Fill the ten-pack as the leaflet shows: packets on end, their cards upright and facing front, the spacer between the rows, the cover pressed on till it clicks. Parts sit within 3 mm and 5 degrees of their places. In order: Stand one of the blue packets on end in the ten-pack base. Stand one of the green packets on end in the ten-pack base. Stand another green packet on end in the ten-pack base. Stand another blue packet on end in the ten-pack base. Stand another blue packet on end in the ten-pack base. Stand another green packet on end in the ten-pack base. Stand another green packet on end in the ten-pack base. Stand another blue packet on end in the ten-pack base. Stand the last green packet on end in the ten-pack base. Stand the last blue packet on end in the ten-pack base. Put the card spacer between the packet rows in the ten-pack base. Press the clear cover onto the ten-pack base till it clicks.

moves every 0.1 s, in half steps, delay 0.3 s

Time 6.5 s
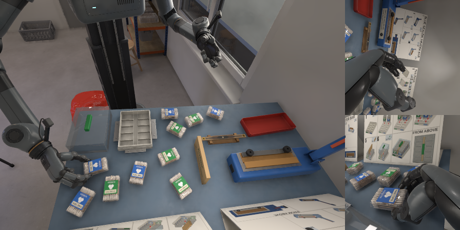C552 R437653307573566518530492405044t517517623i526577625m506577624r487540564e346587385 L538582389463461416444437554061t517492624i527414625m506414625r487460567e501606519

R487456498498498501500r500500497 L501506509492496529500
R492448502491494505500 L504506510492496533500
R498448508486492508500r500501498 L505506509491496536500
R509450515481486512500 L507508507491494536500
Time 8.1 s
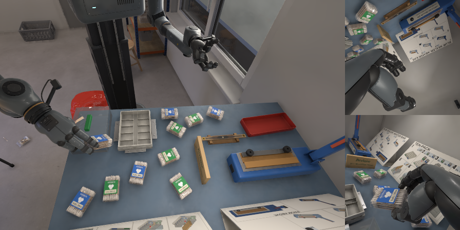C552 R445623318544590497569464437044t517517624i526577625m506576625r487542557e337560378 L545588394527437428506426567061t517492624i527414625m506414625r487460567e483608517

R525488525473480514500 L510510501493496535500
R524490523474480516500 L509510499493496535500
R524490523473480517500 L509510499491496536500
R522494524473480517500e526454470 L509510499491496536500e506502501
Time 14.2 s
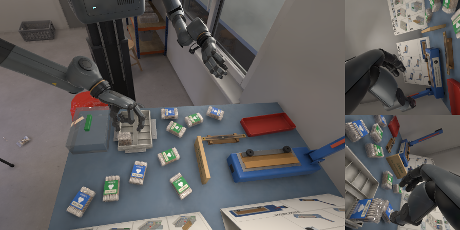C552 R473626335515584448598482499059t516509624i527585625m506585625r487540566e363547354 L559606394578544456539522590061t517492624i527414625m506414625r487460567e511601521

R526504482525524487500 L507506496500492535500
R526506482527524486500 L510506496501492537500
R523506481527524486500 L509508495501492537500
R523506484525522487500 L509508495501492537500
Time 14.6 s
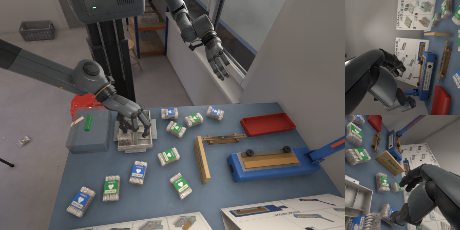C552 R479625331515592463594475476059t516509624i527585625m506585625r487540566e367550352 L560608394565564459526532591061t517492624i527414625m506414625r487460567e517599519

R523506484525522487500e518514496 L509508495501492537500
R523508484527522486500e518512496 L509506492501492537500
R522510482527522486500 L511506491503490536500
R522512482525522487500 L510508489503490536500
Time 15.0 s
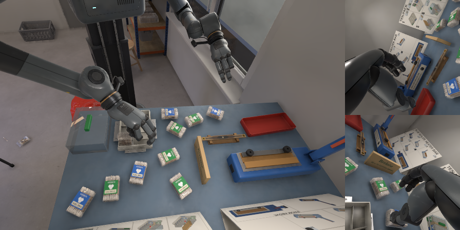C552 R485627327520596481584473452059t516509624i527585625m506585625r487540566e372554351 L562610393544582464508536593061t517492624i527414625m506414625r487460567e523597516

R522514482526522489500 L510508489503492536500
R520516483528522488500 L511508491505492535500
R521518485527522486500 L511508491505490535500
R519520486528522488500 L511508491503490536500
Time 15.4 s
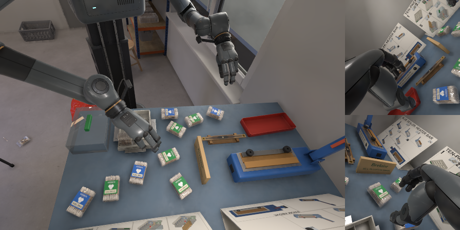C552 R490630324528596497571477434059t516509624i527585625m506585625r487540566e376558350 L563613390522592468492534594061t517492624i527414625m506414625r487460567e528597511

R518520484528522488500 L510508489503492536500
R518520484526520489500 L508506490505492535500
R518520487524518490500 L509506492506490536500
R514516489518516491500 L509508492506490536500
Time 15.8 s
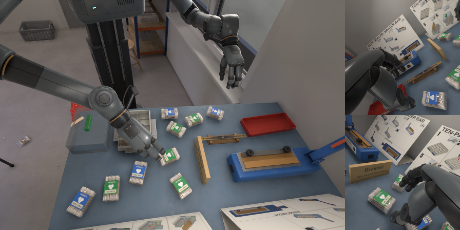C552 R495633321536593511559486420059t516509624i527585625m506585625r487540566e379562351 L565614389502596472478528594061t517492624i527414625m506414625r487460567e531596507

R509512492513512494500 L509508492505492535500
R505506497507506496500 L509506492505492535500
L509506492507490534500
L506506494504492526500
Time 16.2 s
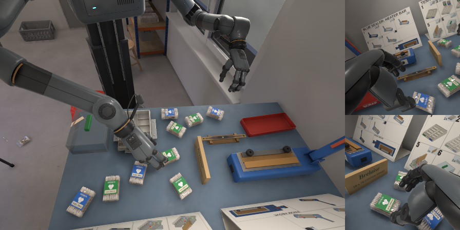C552 R499637319546586522546498411059t516509624i527585625m506585625r487540566e383567351 L566616387477594475465516592061t517492624i527414625m506414625r487460567e534596501

R499500498500500500500 L504504495503496517500
L503502498502498511500
hold
hold
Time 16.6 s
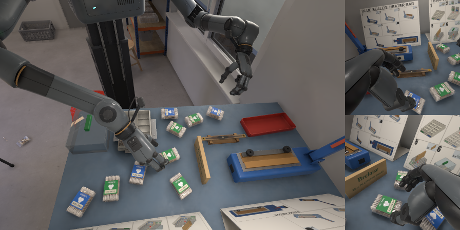C552 R500638318548585523544500410059t516509624i527585625m506585625r487540566e383568352 L567617385456587476457503590061t517492624i527414625m506414625r487460567e536596496

hold
R500508504
R503520505
R507534507
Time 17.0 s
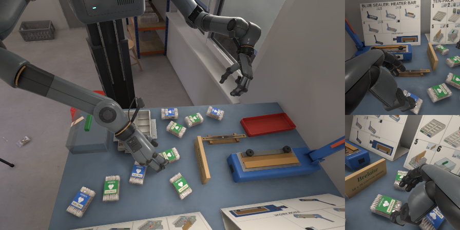C552 R500638318548585523544500410059t516509624i527585625m506585625r487540566e384568352 L567618385452585477456500590061t517492624i527414625m506414625r487460567e537596495

R510542508501500497500e515530512
R509542506 Le495504496
R508538505
R505528504
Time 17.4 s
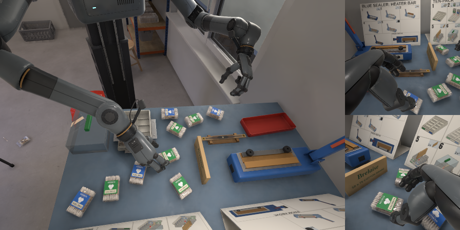C552 R500643319548585523544500410059t516509624i527585625m506585625r487540566e385572353 L567618385452585477456500590061t517492624i527414625m506414625r487460567e537596495

R504516502
R501508502
hold
R500500500
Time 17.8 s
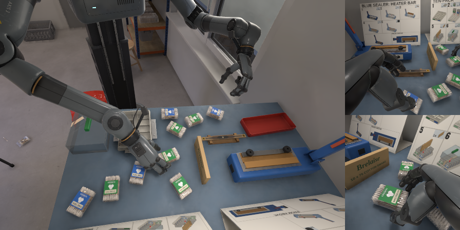C552 R502651320549584524544500410059t516509624i527585625m506585625r487540566e388577355 L567618385452585477456500590061t517492624i527414625m506414625r487460567e536596494

Rt500503500i500497500m500497500
Rt500506500i500495500m500495500
Rm500495500
Rt500504500i500495500m500495500
Rt500504500i500495500m500494500
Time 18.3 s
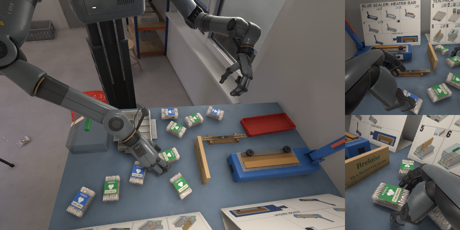C552 R502652320549584524544500410056t517511624i527583625m506583625r487540566e388578356 L567618385452585477456500590061t517492624i527414625m506414625r487460567e536596494

Ri500495500m500494500
Rt501500500i500499500m500499500
Rt501506499i500498500m500498499r500500499
Rt501513498i500495499m500495498r500500497
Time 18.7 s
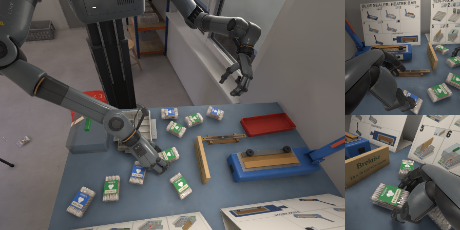C552 R502652320549584524544500410046t517515624i526577625m506577625r487540566e388578356 L567618385452585477456500590061t517492624i527414625m506414625r487460567e536596494

Rt501517498i499493499m500493498
R500498500r500500497 L497500499t500499500i500501500
R497490499t501516498i499491499m500491498r500500497 L487502494501498502500
R494478499t501516497r500500497 L474506488
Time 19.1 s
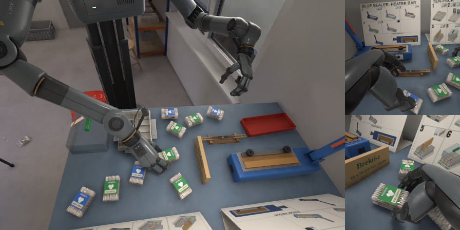C552 R502652320549584524544500410044t517516623i526577625m506576625r487540564e388578356 L567618385452585477456500590061t517492624i527414625m506414625r487460567e536596494

R491464496498500501500r500500497 L456516478502498499500
R488452496497498502500 L439528469502496499500
R488452500491492505500r500501497 L431546465
R488458507485488509500 L434562465
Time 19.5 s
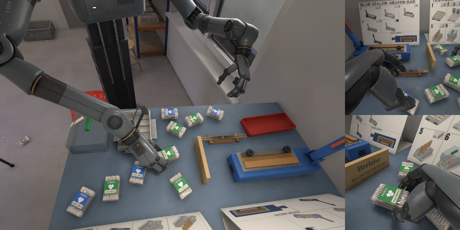C552 R502648320549584523544500410043t517517624i526576625m506576625r487540561e387577355 L563619383452585477455499589060t517492624i527415625m506414625r487460567e535597494

R490464513477486512500 L442570470497502499500
R491472515473482514500r500501499e491468489 L455564476497504499500
R492474517472480515500e495466489 L469550484
R491476520470480516500 L480534491
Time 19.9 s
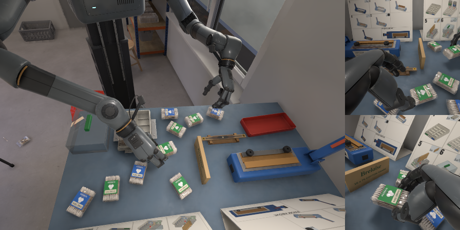C552 R499639321543588518550494413043t517516624i526576625m506576625r487541558e383569352 L549630375453585477454499589060t517492624i527415625m506414625r487460567e529602492

R491480520470480516500 L491518496
R491482520472480515500
R489484521472480515500
R490484518472482515500
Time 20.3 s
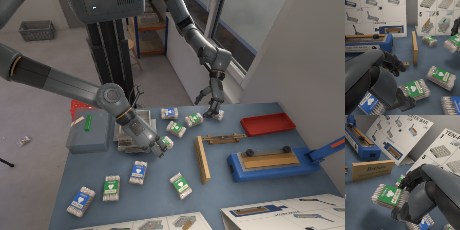C552 R496634324531595502563481425043t517516624i526576625m506576625r487542557e381563350 L542640372452585477456500590060t517492624i527415625m506414625r487460567e525606490

R490488518470482516500
R491492520470480516500
R491492520473480517500e504482495
R491492520473482517500e504482495
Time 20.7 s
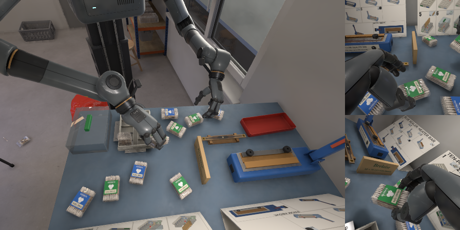C552 R494630327520597484576474440043t517516624i526576625m506576625r487542557e380559349 L542640372453585476456500590060t517492624i527415625m506414625r487460567e524606490

R488494519472482515500e502484496
R488494519472480515500
R488494519472480515500
R488496519472482515500
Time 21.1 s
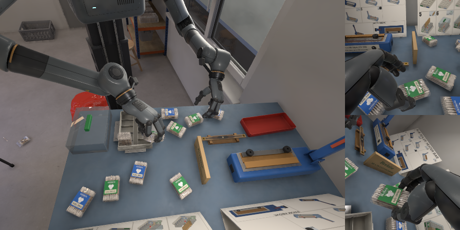C552 R491628331512593465586473458043t517516624i526576625m506576625r487542557e381556349 L542640372453585476456500590060t517492624i527415625m506414625r487460567e524606490

R488498519472482515500
R489502521472480515500
R488504519470480516500
R490506518470482516500
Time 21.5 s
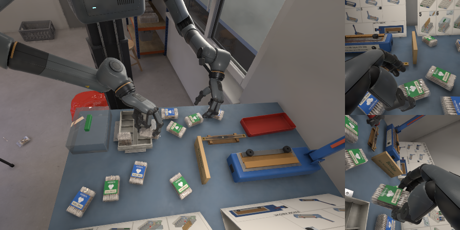C552 R488627335509583444595476480043t517516624i526576625m506576625r487542557e381554348 L542640372453585476456500590060t517492624i527415625m506414625r487460567e524606490

R488508519473482517500e512496497
R487510517473482517500e510494496
R489508516472482515500e509502499
R489510516475484513500e509502499
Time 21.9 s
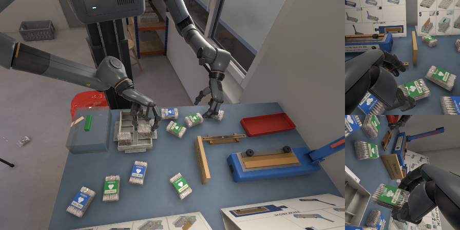C552 R486627338509571430599484497043t517516624i526576625m506576625r487542557e382554348 L542640372453585476456500590060t517492624i527415625m506414625r487460567e524606490

R491508512483488510500
R495504508488492507500
R498502504
R498500501498498501500
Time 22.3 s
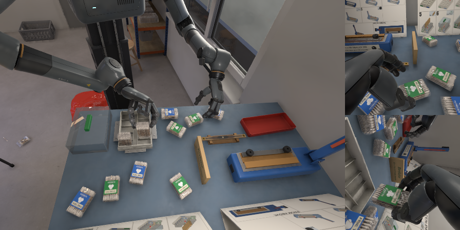C552 R483629342512557419599496511043t517516624i526576625m506576625r487542557e384554348 L542640372453585476456500590060t517492624i527415625m506414625r487460567e524606490

hold
R500500500
hold
R501508497
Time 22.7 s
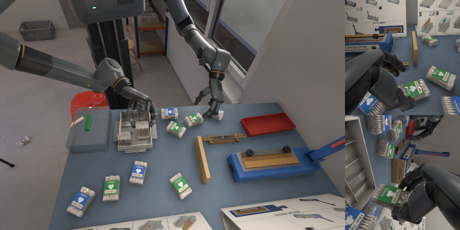C552 R483629342513554417599499515043t517516624i526576625m506576625r487542557e384554348 L542640372453585476456500590060t517492624i527415625m506414625r487460567e524606490

R500514493503500501500
R501516490504500502500
R501516490
R501520494
R502524499
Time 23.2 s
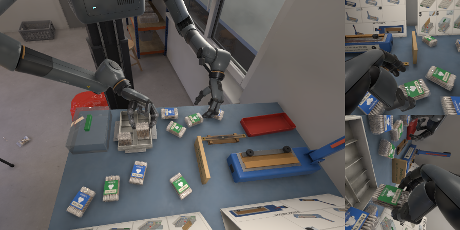C552 R483631341513554417599499515043t517516624i526576625m506576625r487542557e384554348 L542640372453585476456500590060t517492624i527415625m506414625r487460567e524606490

R503522498
R505520497
R503520498
R500518500
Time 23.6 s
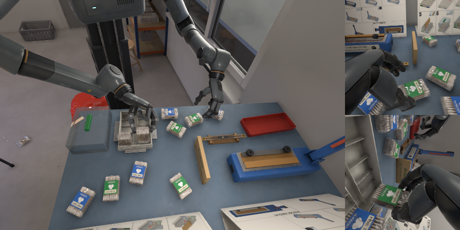C552 R483636340512555418599499514043t517516624i526576625m506576625r487542557e386557348 L542640372453585476456500590060t517492624i527415625m506414625r487460567e524606490

R498514501
R498512501
hold
hold
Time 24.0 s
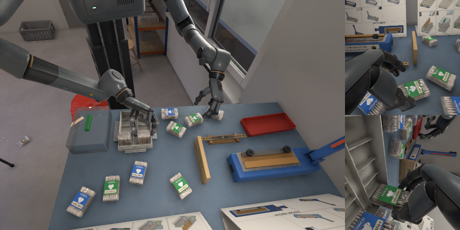C552 R484640339512555418599499514043t516516623i526576625m506576625r487542557e387560348 L542640372453585476456500590060t517492624i527415625m506414625r487460567e524606490

R500500500
Re505492497
hold
hold
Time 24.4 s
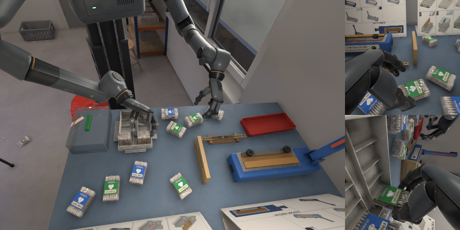C552 R484642340512555418599499514043t516516623i526576625m506576625r487542557e387561349 L542640372453585476456500590060t517492624i527415625m506414625r487460567e524606490

Rt501513498i500494499m500494499r500501500
Rt500504500i500498500m500498500r500501500
Rt500499500i500501500m500501500r500499500
Rt500499500i500501500r500499500
Rt500499500i500502500m500502500
Rt500498500i500502500m500502500
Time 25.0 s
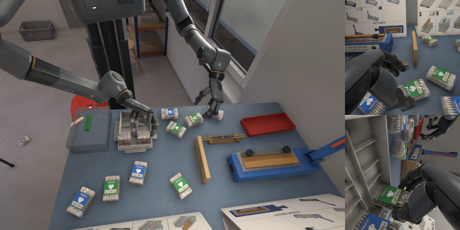C552 R484642340512555418599499515045t516515624i526577625m506577625r486543557e388560348 L542640372453585476456500590060t517492624i527415625m506414625r487460567e524606490

Rt500497500i500503500m500503500
Ri500503500m500503500
Rt501499500r500499505
hold
Rr500499505
R499494503r500499505 L499510498500502500500
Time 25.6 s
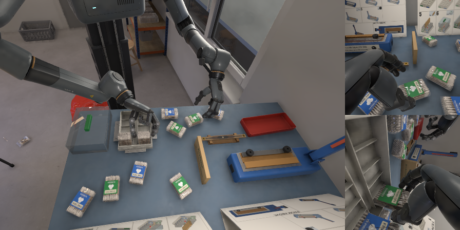C552 R484642340512555418599499514053t516512624i527581625m506581625r487542557e388560348 L542640372453585476456500590060t517492624i527415625m506414625r487460567e524606490

R499488506t500501500 L498520497
R500480507r500500503 L497532495
R500472507 L497538495
R498462508 L494540494
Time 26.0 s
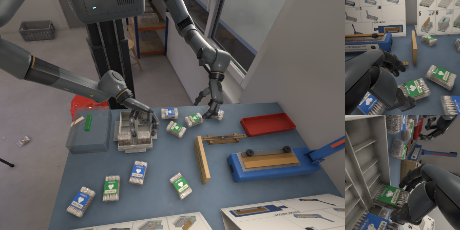C552 R484640340512555418599499514053t517512624i527581625m506581625r487540565e387559348 L542642372452585477456500590060t517492624i527415625m506414625r487460567e524606489

R499458510 L491536496
R500464507 L492526498
R499474503 L496518500
R499486503
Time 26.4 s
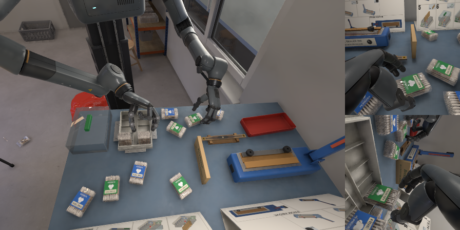C552 R483634342512555418599499515053t517512624i527581625m506581625r487540566e386557348 L541650371452585477456500590060t517492624i527415625m506414625r487460567e523607488

L500502500
hold
Lt500497500i500503500m500503500
L500500500t500495500i499505500m500505500
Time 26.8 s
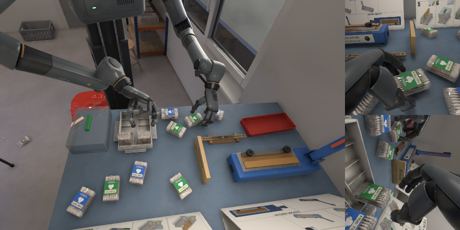C552 R483629343512555418599499515053t517513624i527581625m506581625r487540566e384554348 L541653371452585477456500590060t517492624i527415625m506414625r487460567e522608487

Li500505500m500505500
Lt500496500i500505500m500505500
Lt500496500i500505500m500505500
Lt500496500i500505500m500505500
Lt500496500i500505500m500505500
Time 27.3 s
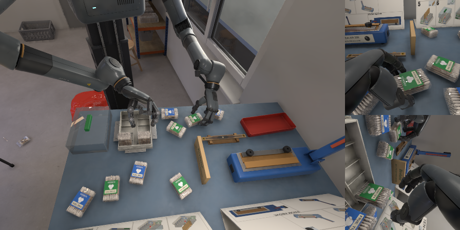C552 R483629343512555418599499515053t517513624i527581625m506581625r487540566e384554348 L541653371452585477456500590051t517487624i527420625m506419625r487460567e522608487

Lt500498500i500501500m500501500
Lt500492499i500503500m500503499r500500498
Lt501485498i500505499m500505498r500500497
Rt500497500i500503500m500503500 Lt501484498i499507499m500507498r500500497
R503496501504502500500t500495500i500505500m500505500 Lt501483498i499509499m500509498r500500497
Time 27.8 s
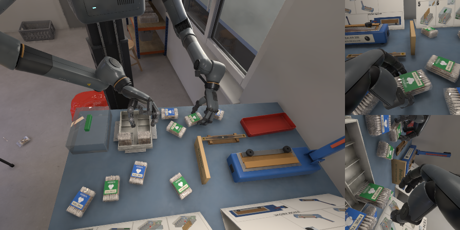C552 R483629343512555418599499515053t517513624i527581625m506581625r487540566e384554348 L541653370452585477456500590045t517486624i526424625m506424625r487460567e522608487

R507492503510506496500e506494499 Lt501484497r500500497
R512486504515510493500e509496499 Lr500500497
R518482506520514490500e509498499 Lr500500497
R521478508525518487500e509500499
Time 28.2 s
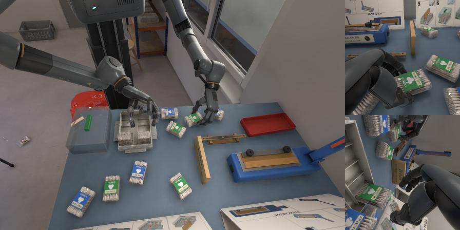C552 R484629343512557419599499513059t517509624i527585625m506585625r487540566e384554348 L540653370452585477456500590043t517484624i526424625m506424625r487460563e522608487

R524476509528520488500e508496498 Lr500499497
R523476507528520488500
R521476508527520486500
R521476508528520488500 Lr500499498
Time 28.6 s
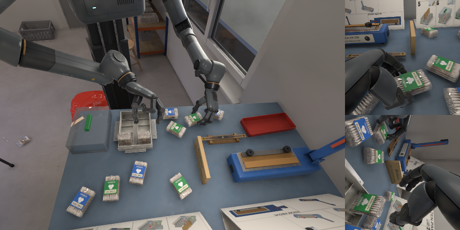C552 R488625345507569428599490500062t517508624i527586625m506586625r487540566e386553347 L541653370452585477456500590043t517484623i526424625m506424625r487459560e522608487

R521476508528520488500
R523474507527520486500
R523476507527520486500
R521476508528520488500e511494498
